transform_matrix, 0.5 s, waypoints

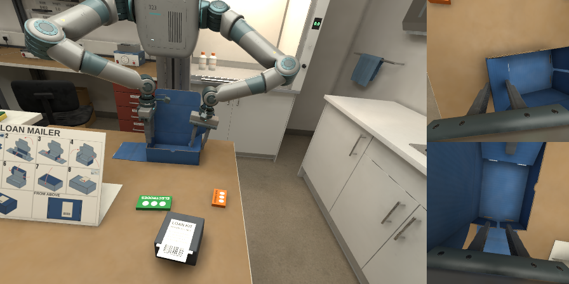R 376 -42 866, -1 0 -100, 100 -2 -1, 46. L 381 187 843, 0 -17 -99, -1 -99 17, 43. Base. Camera 1228 205 1388, -85 6 -52, 1 100 9
right matrix: 0.016 1.000 -0.008 0.376 1.000 -0.016 -0.002 -0.042 -0.003 -0.008 -1.000 0.866; gripper: 0.046
left matrix: 1.000 -0.008 0.000 0.381 -0.008 -0.986 -0.168 0.187 0.001 0.168 -0.986 0.843; gripper: 0.043
base: 0.000 0.000 0.000

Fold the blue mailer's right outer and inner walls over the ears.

right matrix: 0.016 1.000 -0.011 0.376 1.000 -0.016 0.001 -0.042 0.001 -0.011 -1.000 0.857; gripper: 0.047
left matrix: 1.000 -0.009 0.002 0.381 -0.009 -1.000 -0.001 0.198 0.002 0.001 -1.000 0.813; gripper: 0.024
